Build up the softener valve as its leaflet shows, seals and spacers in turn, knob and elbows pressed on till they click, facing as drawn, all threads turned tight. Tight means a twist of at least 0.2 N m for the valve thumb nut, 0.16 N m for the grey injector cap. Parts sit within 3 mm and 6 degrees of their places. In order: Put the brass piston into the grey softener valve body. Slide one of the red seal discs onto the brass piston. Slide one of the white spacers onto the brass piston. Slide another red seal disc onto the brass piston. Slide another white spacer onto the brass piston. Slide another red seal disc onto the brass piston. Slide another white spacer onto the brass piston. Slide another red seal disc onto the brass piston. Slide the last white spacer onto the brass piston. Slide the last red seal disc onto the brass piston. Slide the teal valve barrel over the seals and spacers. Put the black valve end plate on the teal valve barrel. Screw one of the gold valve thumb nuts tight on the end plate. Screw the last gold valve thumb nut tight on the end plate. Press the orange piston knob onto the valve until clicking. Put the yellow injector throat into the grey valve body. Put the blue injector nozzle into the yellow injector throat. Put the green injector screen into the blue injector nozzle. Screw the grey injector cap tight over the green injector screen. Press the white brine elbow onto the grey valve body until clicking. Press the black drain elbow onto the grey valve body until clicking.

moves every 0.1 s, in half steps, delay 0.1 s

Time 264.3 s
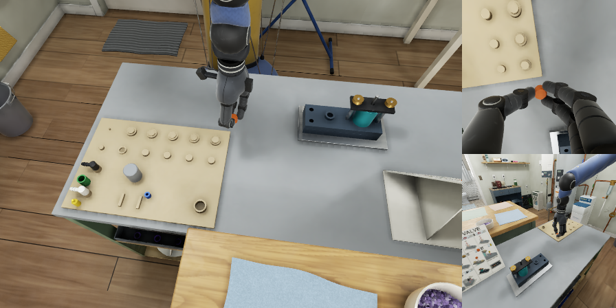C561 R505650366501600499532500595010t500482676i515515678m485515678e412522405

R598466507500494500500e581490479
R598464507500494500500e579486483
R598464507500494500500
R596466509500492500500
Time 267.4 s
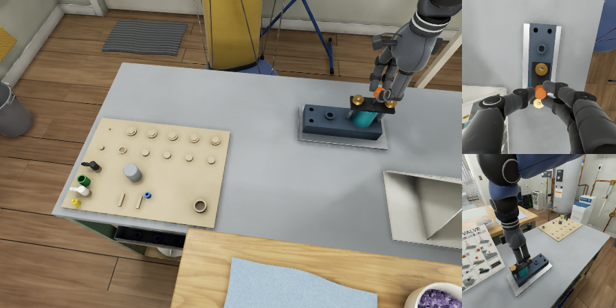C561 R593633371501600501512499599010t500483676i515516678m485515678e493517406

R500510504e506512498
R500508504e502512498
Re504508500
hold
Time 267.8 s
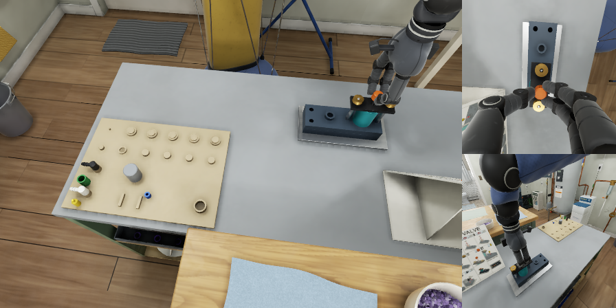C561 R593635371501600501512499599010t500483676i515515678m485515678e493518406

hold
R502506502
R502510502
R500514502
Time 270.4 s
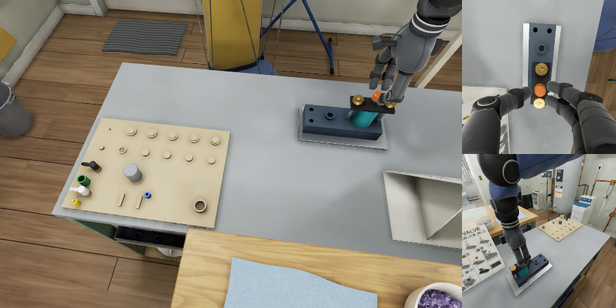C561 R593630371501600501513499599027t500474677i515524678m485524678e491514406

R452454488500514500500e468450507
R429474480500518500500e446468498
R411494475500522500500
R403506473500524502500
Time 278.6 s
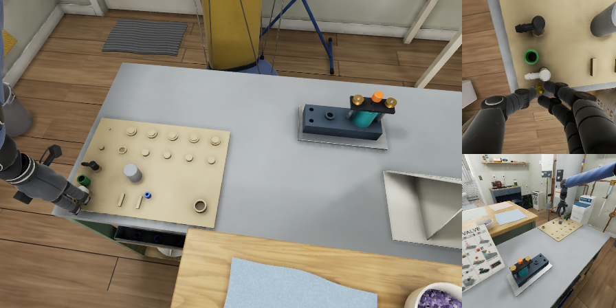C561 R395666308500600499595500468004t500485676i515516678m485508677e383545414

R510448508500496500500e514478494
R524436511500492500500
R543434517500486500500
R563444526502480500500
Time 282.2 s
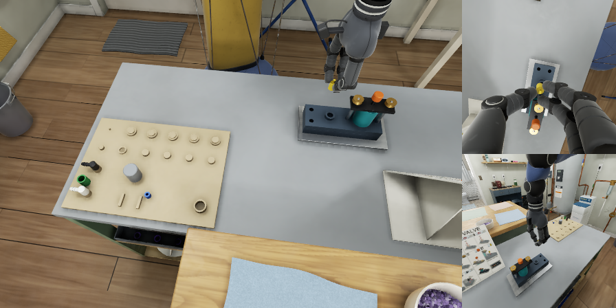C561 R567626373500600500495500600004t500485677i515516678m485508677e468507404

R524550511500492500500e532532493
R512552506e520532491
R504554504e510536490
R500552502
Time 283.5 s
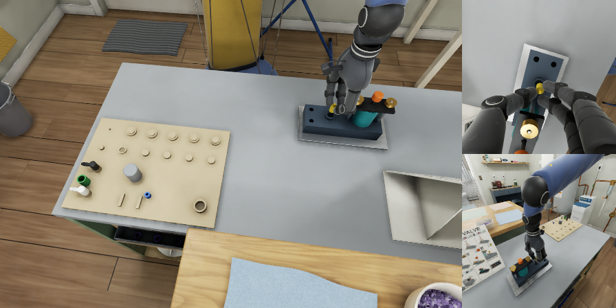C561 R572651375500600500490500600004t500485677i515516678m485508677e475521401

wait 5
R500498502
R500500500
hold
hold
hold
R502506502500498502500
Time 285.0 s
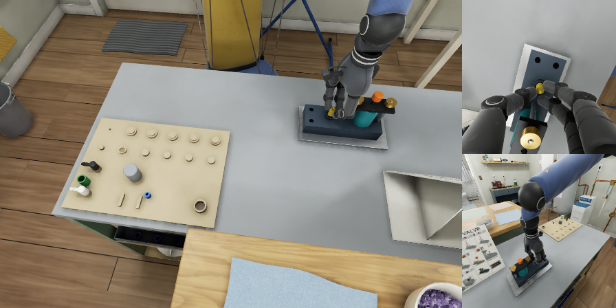C561 R572655374498600501490499599004t500485677i515516678m485508677e478524401

R500510504
R500504502
R502500502
hold
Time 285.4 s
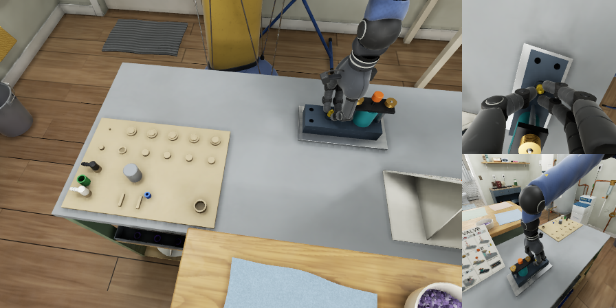C561 R572657374498600501489499599004t500485677i515515678m485508677e478525400

hold
Ri500497499
Rt500501500i500499500
Rt500499500i500501500m500501500
Rt500498500i500502500m500503500
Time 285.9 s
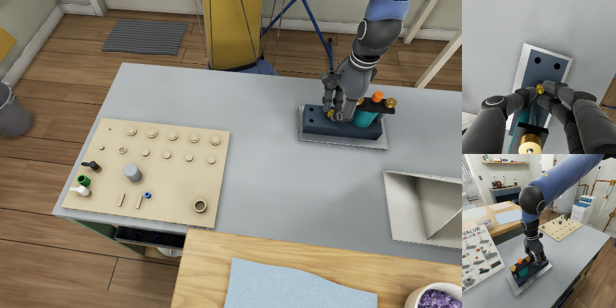C561 R572657374498600501489499599005t500484677i515516678m485508677e478525400

R500490502t500496500i500504500m500504500
R500478504t500496499i500505500m500505500
R502458504t500494500i500507501m500511501
R502440504i500504500e500466508
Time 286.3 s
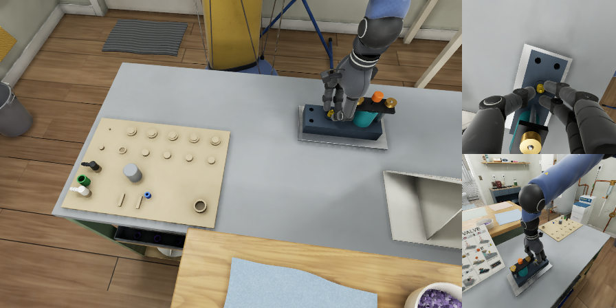C561 R572654374498600501489499599013t500480677i515519678m485512677e477522401

R500424502t500497500i500502500m500508501e498452512
R498416500
R488414496
R474422491
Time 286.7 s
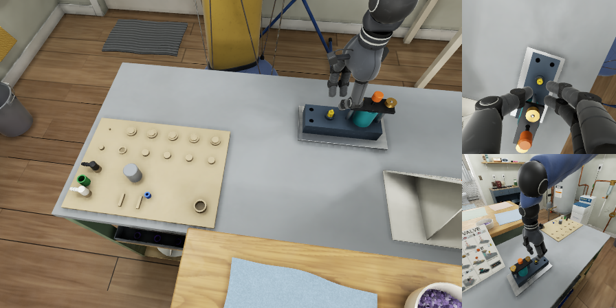C561 R571638374498600500489499599023t500477677i515522678m485521678e474511403

R453442482
R435466474
R417488465500502500500e436492498
R409506461
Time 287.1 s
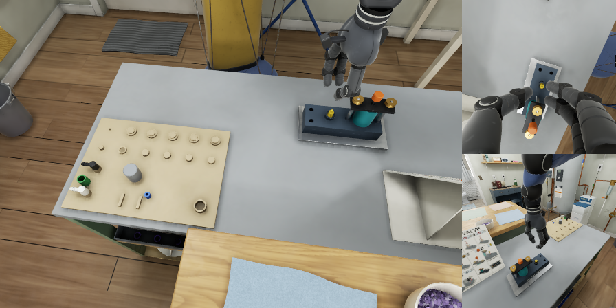C561 R559627368498600501490499599023t500477677i515522678m485522678e461505404

R407514461500502500500
R407518461
R407518461500502500500e434514498
R405518461e436514500
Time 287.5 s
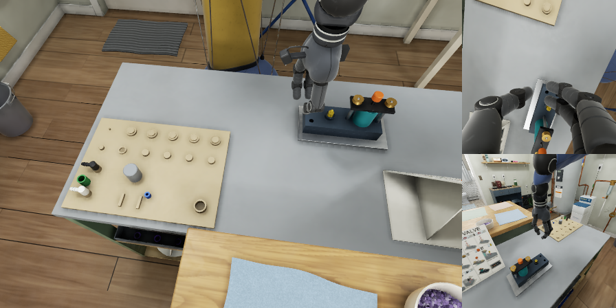C561 R539631359499600501491499600023t500477677i515522678m485522678e445508403

R405516461e438514502
R405518461498502500500e440514504
R407516461
R405516461
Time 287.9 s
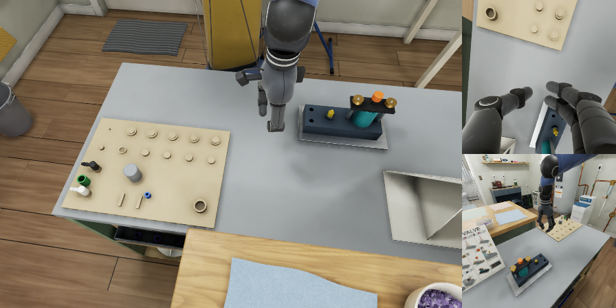C561 R517636349499600501492499600023t500477677i515522678m485522678e430510404

R405516459500502500500
R407518461
R407518461498502500500e446540502
R407516461e444542504
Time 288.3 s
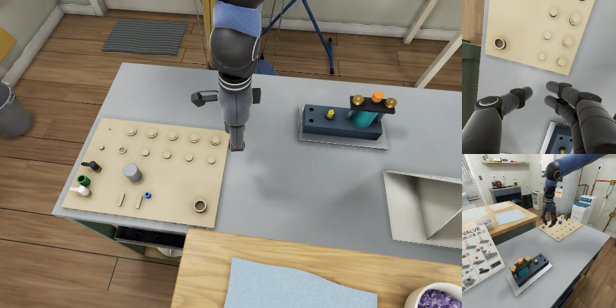C561 R496640340500600501493499600023t500477677i515522678m485522678e417515406

R405518461498502500500
R405516461
R405516461
R407516461498502500500e466536503
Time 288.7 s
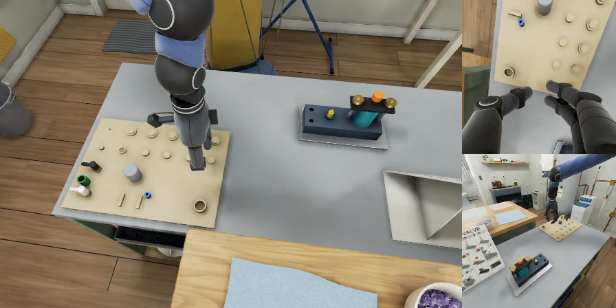C561 R475644330500600500494500600023t500477677i515522678m485522678e406520408

R407516461e466542503
R407518461e472538503
R415526465498502502500
R429532470
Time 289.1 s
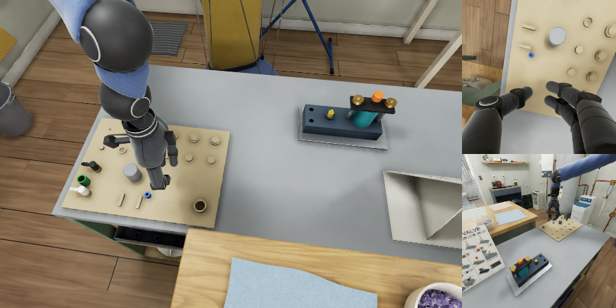C561 R454649321501600500495500600023t500477677i515522678m485522678e399527409

R451536480
R472536489
R486528496498500500500e498542494
R496518502e496538496
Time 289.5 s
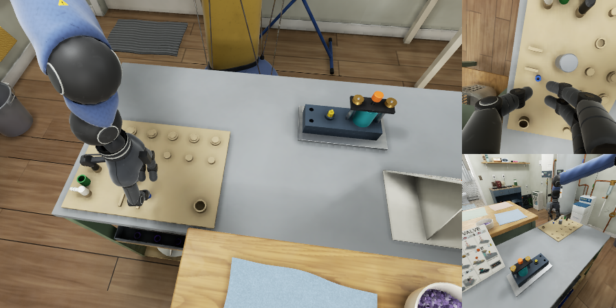C561 R445658316500600500496500600023t500477677i515522678m485522678e398533409

Re500526496
hold
hold
hold
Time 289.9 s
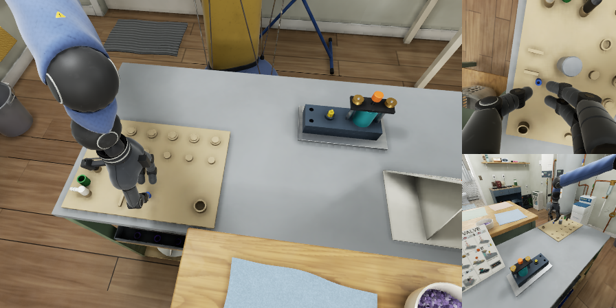C561 R444660316500600500496500600023t500477677i515522678m485522678e396536409

hold
hold
R500510500
R500522500
R500532500
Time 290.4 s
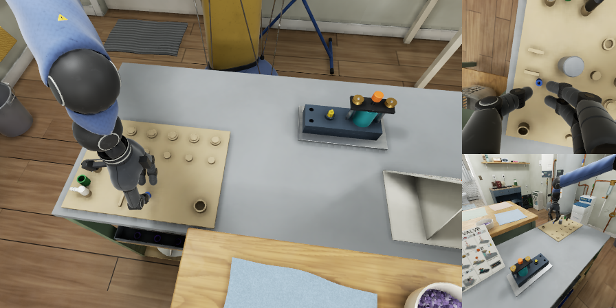C561 R444662316500600500496500600023t500477677i515522678m485522678e397537408

R502536502
R502530504
R500516502
R500506502
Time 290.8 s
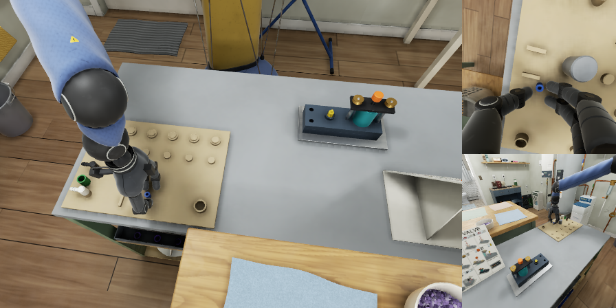C561 R444669315500600500496500600023t500477677i515522678m485522678e398541407

hold
hold
Rt500505500i500496500m500495500
hold
Rt500505500i500496500
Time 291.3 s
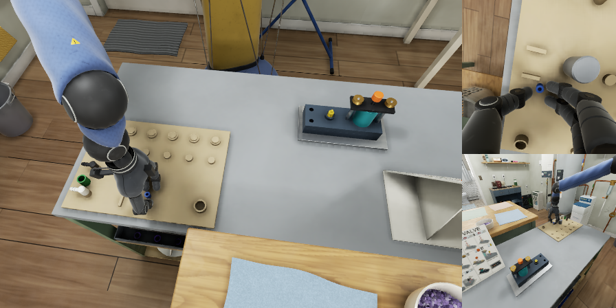C561 R444669315500600499496501600020t500478677i515521678m485520678e398541407

Rt500505500i500496500m500495500
Rt500505500i500496500m500495500
Rt500505500i500496500m500495500
Rt500505500i500495500m500495500
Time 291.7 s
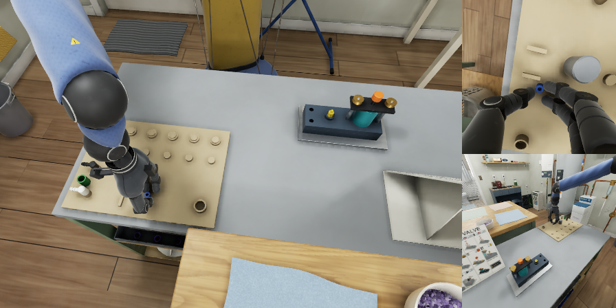C561 R444669315500600499496501600009t500484677i515516678m485514678e398541407

Rt500501500i500501500m500495500
Ri500501500m500495500
Rt500503499i500498499m500499500
Rt500505498i500495499m500499499
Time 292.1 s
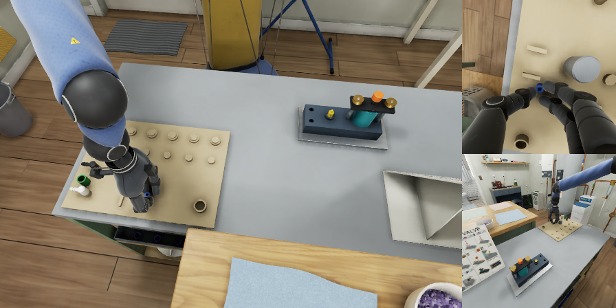C561 R444669315500600499496501600005t500485677i515517678m485509678e398541407

hold
R500496504
R500490504
R502476504t500503499
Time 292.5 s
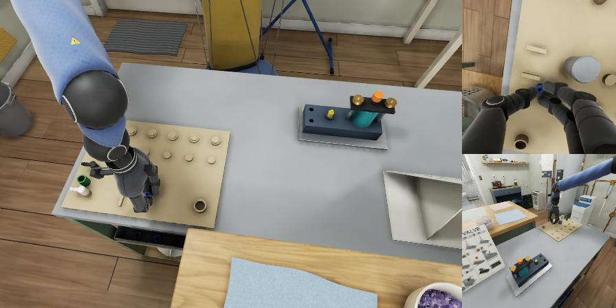C561 R444669315500600499496501600003t500486676i515516679m485508677e398541407

R502460504i500495498
R508444506
R518432509e510466500
R537430519
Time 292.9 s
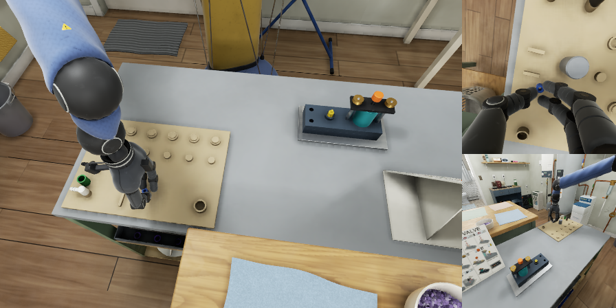C561 R445660316501600499496501600003t500486676i515516678m485508677e396535409

R559436528
R575448534
R587462539
R593472543502498500500
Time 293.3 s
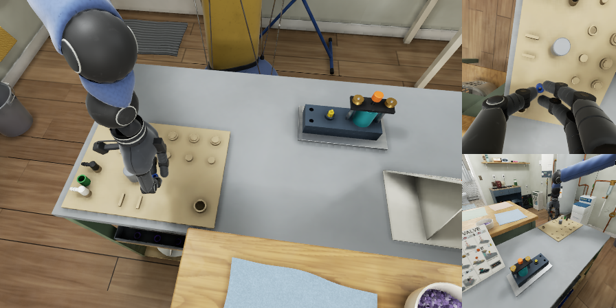C561 R459648322500600499496501600003t500486676i515516678m485508677e399529409

R598476545e538488487
R600476545
R600476547500498500500
R600478547
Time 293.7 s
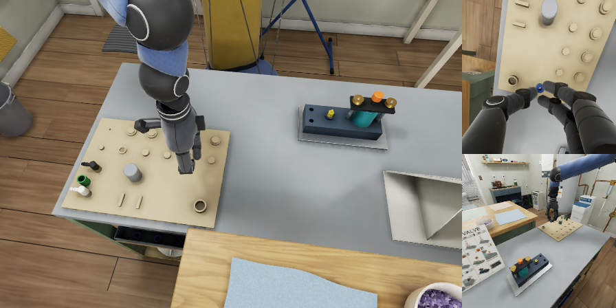C561 R480643332500600499495501600003t500486676i515516678m485508677e406525406

R596478545502498500500
R598476545e554490484
R598476547e558484486
R600476547500498498500e566466490
